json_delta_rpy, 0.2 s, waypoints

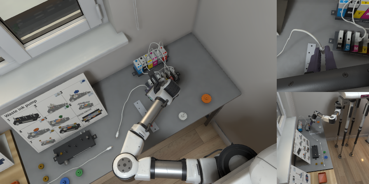R 724 48 147, 50 19 -84, 35 -94 0, 11. Base. Camera 309 246 1245, 37 -12 -92, -49 -87 -8

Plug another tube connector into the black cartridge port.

{"arm": {"position": {"x": 16.4, "y": -15.4, "z": -7.9}, "rotation": {"roll": 2.4, "pitch": -6.7, "yaw": -6.6}, "grip": 0.00}, "base": {"forward": -0.1, "left": 0.1, "turn_left": 0.0}}
